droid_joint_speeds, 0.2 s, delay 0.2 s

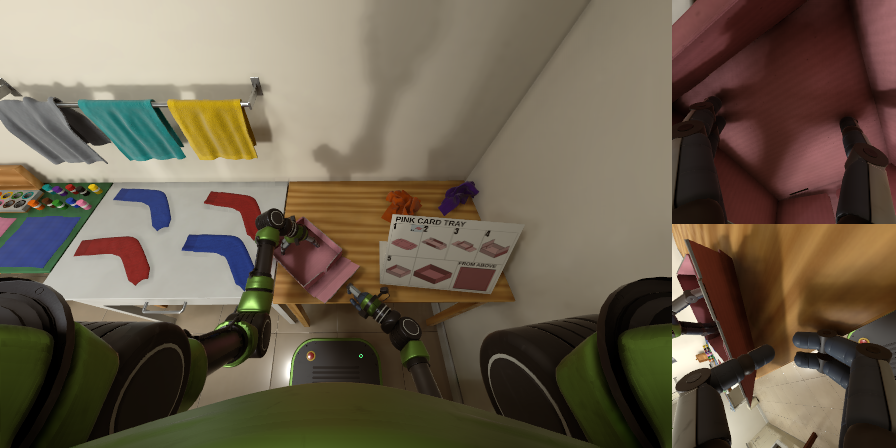R joints -9 -37 105 111 -41 60, 328 -54 29, 49 52 -70, -48 -51 -72, 18, tips 0 -18 129, 12 17 130, -12 17 130. L joints 0 8 87 39 -86 100, 527 151 17, 1 0 -100, 17 -98 0, 126, tips 0 73 146, 12 -75 146, -12 -73 146. Torso joints 657. Base. Head 0 57. Camera 100 0 869, 54 0 -84, 0 -100 0

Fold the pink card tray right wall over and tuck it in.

[-0.18, 0.04, 0.12, 0.00, 0.21, 0.07, 0.85, 0.000, -0.037, 0.013, 0.000, 0.027, 0.009, 0.000, 0.028, 0.009, 0.00, 0.00, 0.00, 0.00, 0.00, 0.00, 0.00, 0.000, 0.007, 0.002, 0.000, 0.000, 0.000, 0.000, -0.005, 0.003, 0.000, 0.000, 0.000, 0.00, 0.00, 0.00]
